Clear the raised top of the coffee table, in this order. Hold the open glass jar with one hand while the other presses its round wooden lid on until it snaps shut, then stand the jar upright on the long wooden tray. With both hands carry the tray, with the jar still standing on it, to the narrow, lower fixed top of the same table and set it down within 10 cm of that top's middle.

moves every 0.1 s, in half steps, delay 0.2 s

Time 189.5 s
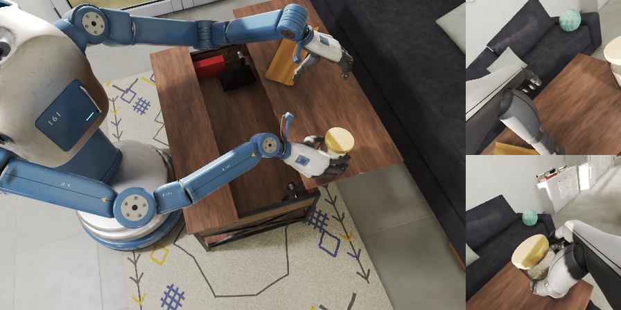C564 R569761379562558553565500424093t518516677i529631681m505628678r483625673l460630654e415719317 L565745450500600500400500500136t522525670i530343671m505342672r482341668l461346641e455740506

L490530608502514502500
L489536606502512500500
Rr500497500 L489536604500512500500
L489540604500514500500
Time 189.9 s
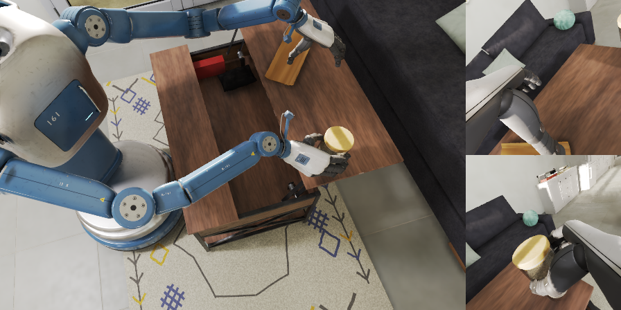C564 R569759380562557553565500424093t520515677i529630680m505628678r483625673l462627655e415718316 L562749469500600500400500510136t522525670i530343671m505342672r482341668l461346641e444739521

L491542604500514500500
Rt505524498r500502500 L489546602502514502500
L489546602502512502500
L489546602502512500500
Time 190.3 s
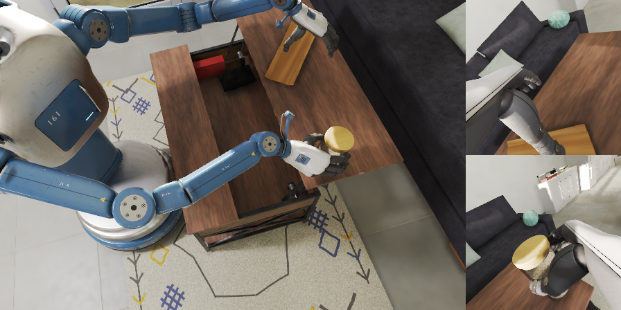C564 R569760380562557553565500424093t520515677i529630680m505628678r483623673l462627655e415718316 L560756491500600500402500520136t522525670i530343671m505342672r482341668l461346641e434739530

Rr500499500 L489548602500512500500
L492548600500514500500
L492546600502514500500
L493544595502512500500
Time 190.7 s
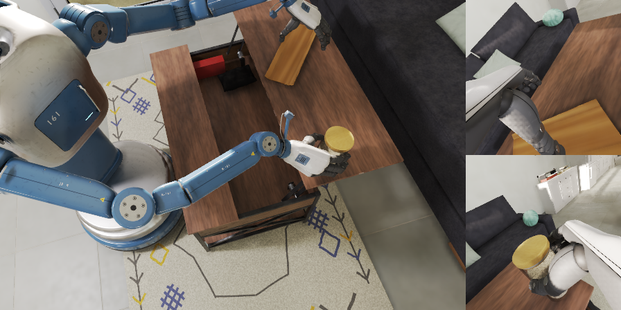C564 R569759380562557553565500424093t520515677i529630680m505628678r483625673l462627655e415718316 L558765512500600500404500529136t522525670i530343671m505342672r482341668l461346641e427740535

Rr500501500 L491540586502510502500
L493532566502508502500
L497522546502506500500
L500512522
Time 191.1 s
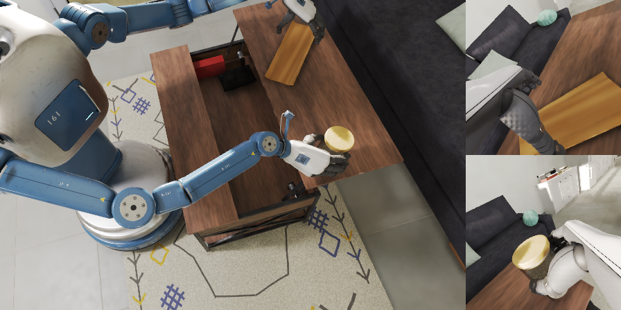C564 R569759380562557553565500424093t520515677i529630680m505628678r483624673l462627655e415718316 L556775534500600499408500540136t522525670i530343671m505342672r482341668l461346641e425739537

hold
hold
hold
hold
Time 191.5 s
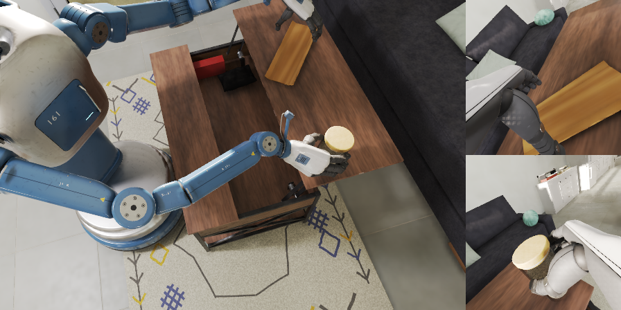C564 R569759380562557553565500424093t520515677i529630680m505628678r483625673l462627655e415718316 L555777540500600499409500542136t522525670i530343671m505342672r482341668l461346641e425738538

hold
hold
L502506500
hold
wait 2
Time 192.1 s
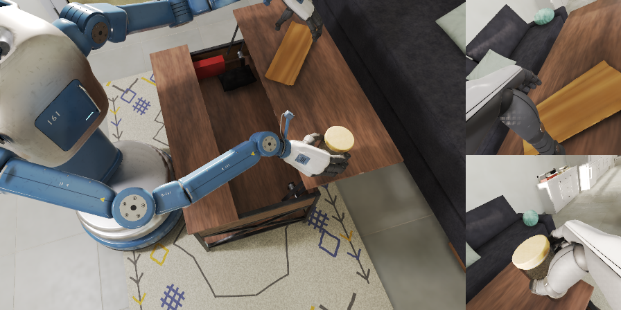C564 R569759380562557553565500424093t520515677i529630680m505628678r483625673l462627655e415718316 L555777540500600500409500542136t522525670i530343671m505342672r482341668l461346641e425738538

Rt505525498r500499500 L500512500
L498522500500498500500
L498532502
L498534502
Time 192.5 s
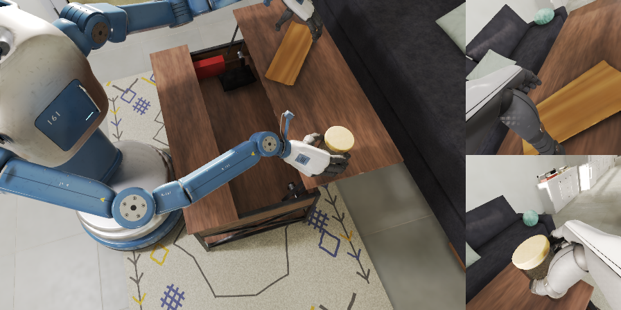C564 R569759380562557553565500424092t521516677i529630680m505628678r483625673l462627655e415718316 L555778540500600500409500542136t522525670i530343671m505342672r482341668l461346641e425738538

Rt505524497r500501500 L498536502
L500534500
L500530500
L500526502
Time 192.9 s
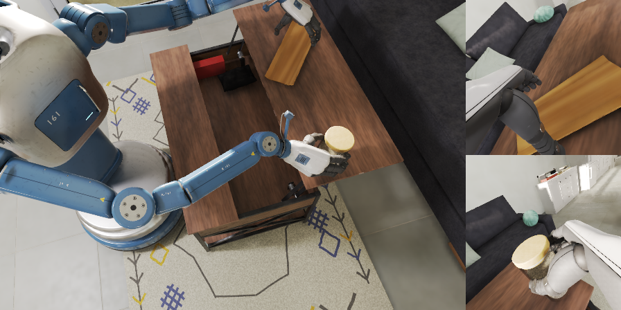C564 R569759380562557553565500424092t521516677i529631680m505628678r483624673l462627655e415718316 L554785540500600500409500541136t522525670i530343671m505342672r482341668l461346641e423741537

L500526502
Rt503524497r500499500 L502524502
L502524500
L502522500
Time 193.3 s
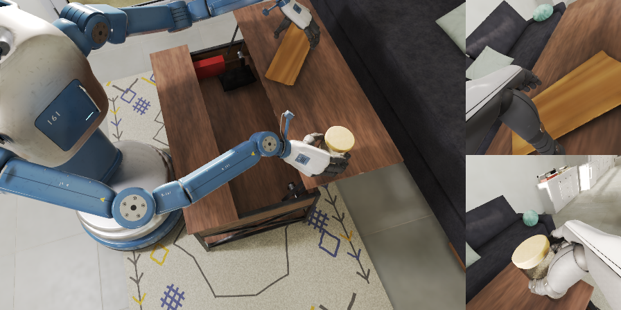C564 R569759380562557553565500424092t522516677i529631680m505628678r483625673l462627655e415718316 L554790540500600500409500541136t522525670i530343671m505342672r482341668l461346641e423742536

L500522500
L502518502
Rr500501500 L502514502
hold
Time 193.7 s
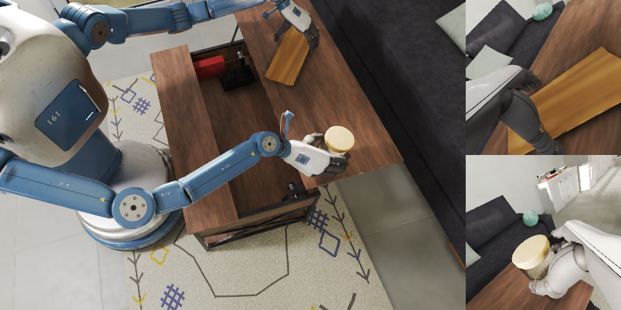C564 R569759380562557553565500424092t521516677i529631680m505628678r483624673l462627655e415718316 L554793539500600500409500541136t522525670i530343671m505342672r482341668l461346641e423744535

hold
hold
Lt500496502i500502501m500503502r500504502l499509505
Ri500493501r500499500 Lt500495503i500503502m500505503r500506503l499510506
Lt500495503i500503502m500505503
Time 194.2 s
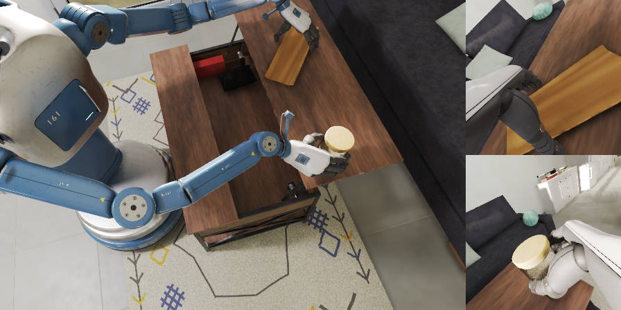C564 R569759380562557553565500424092t521516677i529631680m505628678r483625673l462627655e415718316 L554794540500600500409500541136t522525670i530343671m505342672r482341668l461347642e423744534

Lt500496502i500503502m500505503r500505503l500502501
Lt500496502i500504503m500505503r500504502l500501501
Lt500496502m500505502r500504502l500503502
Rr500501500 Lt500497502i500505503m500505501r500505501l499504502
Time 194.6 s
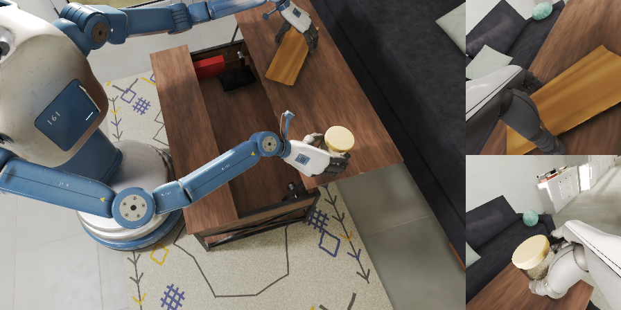C564 R569759380562557553565500424092t521516677i528630680m505628678r483624673l462627655e415718316 L554794540500600500409500541136t522519673i530346674m506348677r482348672l461361650e423744534

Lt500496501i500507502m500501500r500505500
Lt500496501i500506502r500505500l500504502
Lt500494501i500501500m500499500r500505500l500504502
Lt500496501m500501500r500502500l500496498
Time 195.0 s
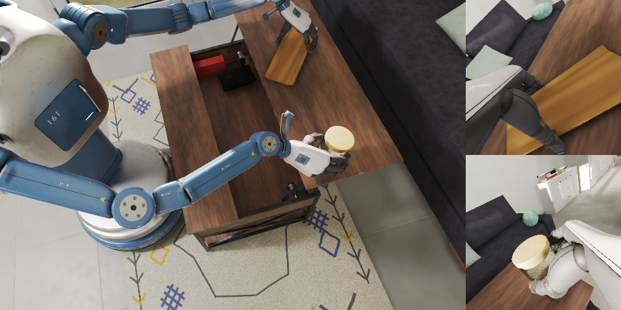C564 R569759380562557553565500424092t521516677i528630680m505628678r483625673l462627655e415718316 L554794539500600500409500541136t521515675i529355678m506352678r482355673l460365652e423744534

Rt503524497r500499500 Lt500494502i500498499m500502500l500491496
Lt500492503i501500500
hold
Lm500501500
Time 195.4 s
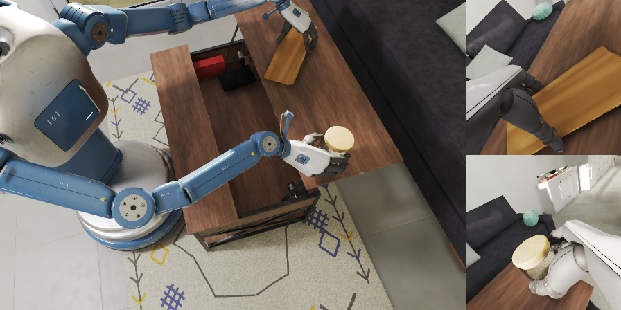C564 R569759380562557553565500424092t521516677i528630680m505628678r483625673l462627655e415718316 L554794540500600500409500541136t522513676i529357679m506352678r482358673l461365652e423744534

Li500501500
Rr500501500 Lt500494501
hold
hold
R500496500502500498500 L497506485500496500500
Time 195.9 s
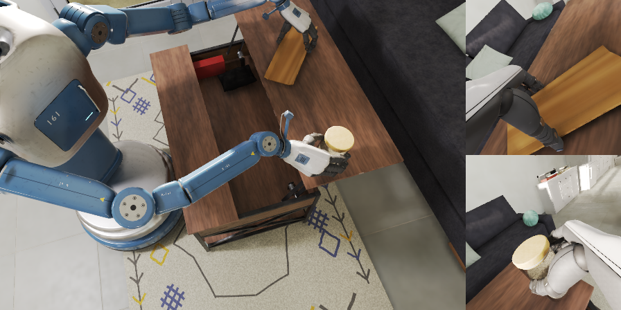C564 R569759380562557553565500424092t520516677i528630680m505628678r483624673l462627655e415718316 L554794540500600500409500541135t521512676i530357679m506354678r482358673l461359649e423744534

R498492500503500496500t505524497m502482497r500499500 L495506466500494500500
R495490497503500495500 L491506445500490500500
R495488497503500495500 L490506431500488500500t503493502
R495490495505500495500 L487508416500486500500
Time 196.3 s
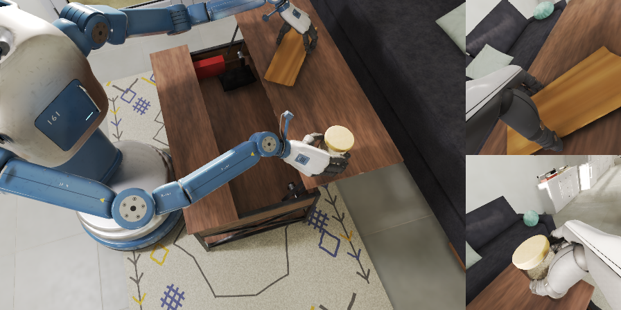C564 R568759380563556554565500424092t520515677i528630680m505628678r483625673l462627655e414719316 L554794537500600500408500539135t520512676i530358679m506354678r482358673l461359649e421746534

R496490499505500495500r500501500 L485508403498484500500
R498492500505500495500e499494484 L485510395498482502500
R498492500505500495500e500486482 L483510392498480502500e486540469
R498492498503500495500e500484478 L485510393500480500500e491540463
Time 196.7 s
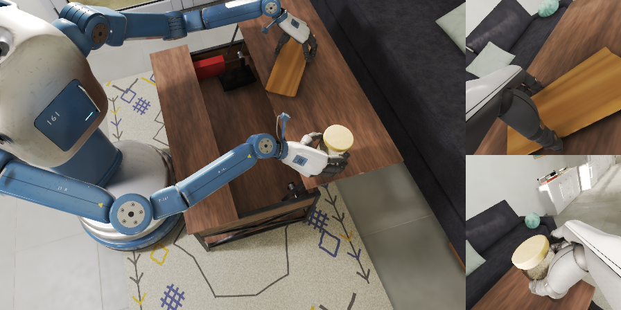C564 R567756379565552555565500424092t521515677i528630680m505627678r483624673l462627655e413721313 L551793520500600501404500529134t520512676i530359679m506354678r482357673l461359649e416752531

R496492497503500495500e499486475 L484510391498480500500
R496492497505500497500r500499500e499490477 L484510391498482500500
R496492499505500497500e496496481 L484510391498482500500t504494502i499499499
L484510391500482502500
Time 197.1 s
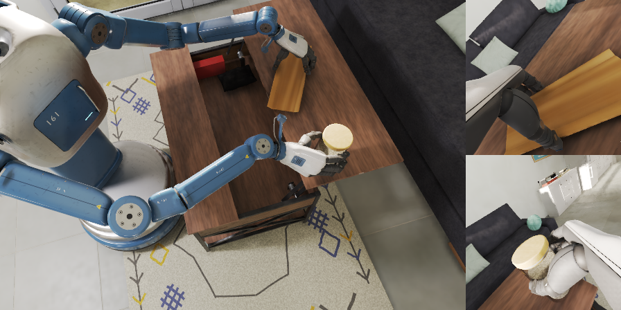C564 R567755379567548556565500424092t521515677i528630680m505627678r483625673l462627655e413719310 L548793502500600501402500517134t520511676i530359679m506354678r482357673l461358649e414760524

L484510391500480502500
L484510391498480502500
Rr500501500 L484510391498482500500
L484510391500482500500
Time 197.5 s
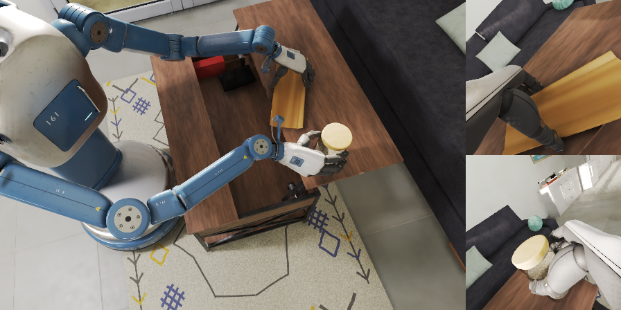C564 R566753379568546557564500424092t521515677i528630680m505627678r483624673l462627655e412720309 L544794477500600501400500502135t521512676i529359679m506354678r482357673l461358649e415767514

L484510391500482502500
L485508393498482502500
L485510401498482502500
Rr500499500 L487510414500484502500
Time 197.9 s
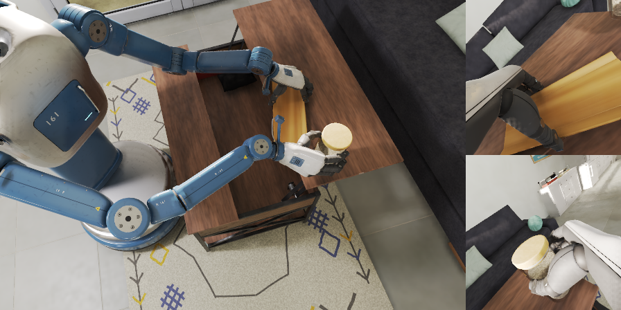C564 R566753379568546557565500424092t521515677i528630680m505627678r483625673l462627655e412720309 L541794455500600501401500489135t521512676i528359679m506354678r482357673l461358649e418774500

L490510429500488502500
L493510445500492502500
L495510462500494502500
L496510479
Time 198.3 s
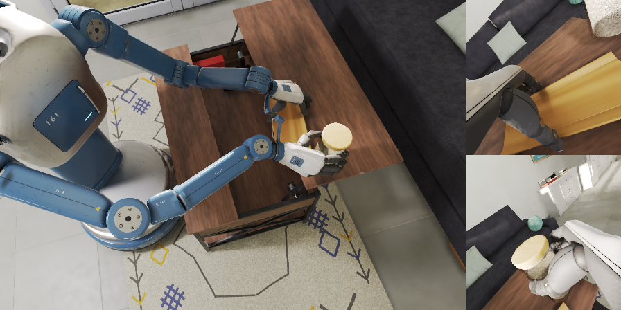C564 R566753379568546557565500424092t521515677i528630680m505627678r483624673l462627655e412720310 L538794437500600500403500478135t521512676i528358679m506354678r482357673l461358649e421778487

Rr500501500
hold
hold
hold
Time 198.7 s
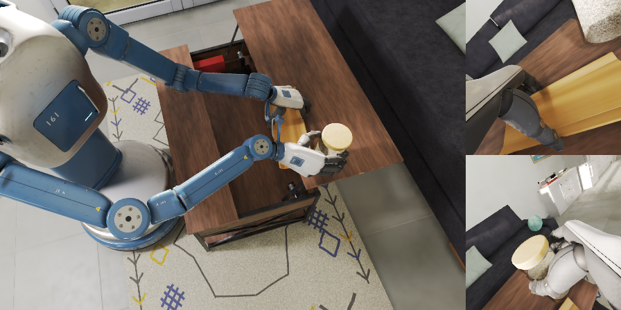C564 R566753379568546557565500424092t521515677i528630680m505627678r483624673l462627655e412720310 L537794432500600501403500475135t521512676i528358679m506353678r482357673l461358649e422779483

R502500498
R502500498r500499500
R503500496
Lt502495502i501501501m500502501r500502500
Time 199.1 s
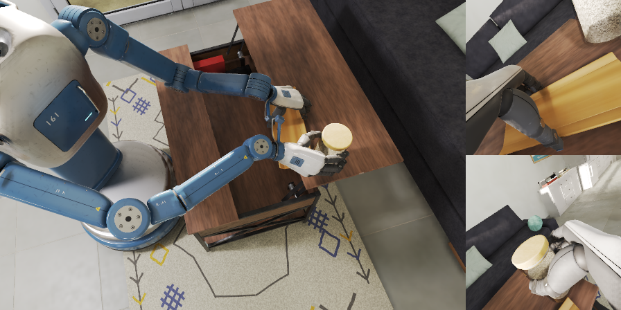C564 R566753379568546557565500424092t521515677i528630680m505627678r483625673l462627655e412720309 L537794432500600501403500475135t521512676i528358679m506353678r482357672l461358649e422779483

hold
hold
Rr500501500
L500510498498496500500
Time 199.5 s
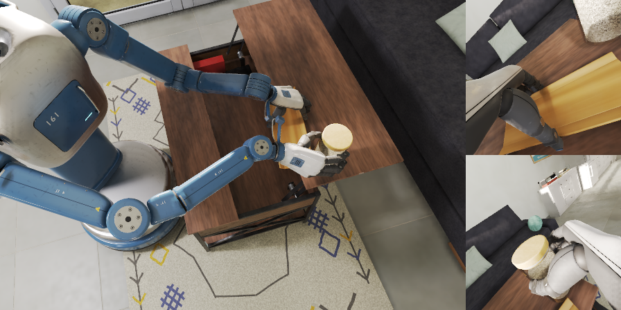C564 R566753378568546557565500424092t521515677i528630680m505627678r483624673l462627655e412720309 L537794432500600501403500475136t521511677i529356678m506353678r482357672l461358649e422779483

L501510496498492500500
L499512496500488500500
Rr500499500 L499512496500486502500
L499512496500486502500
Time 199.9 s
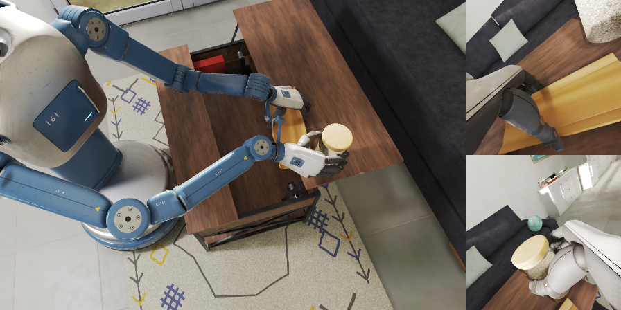C564 R566753378568546557565500424092t521515677i528630680m505627678r483625673l462627655e412720309 L537794432500600500404500473136t521511677i530356678m506352678r482358672l461358649e422779482

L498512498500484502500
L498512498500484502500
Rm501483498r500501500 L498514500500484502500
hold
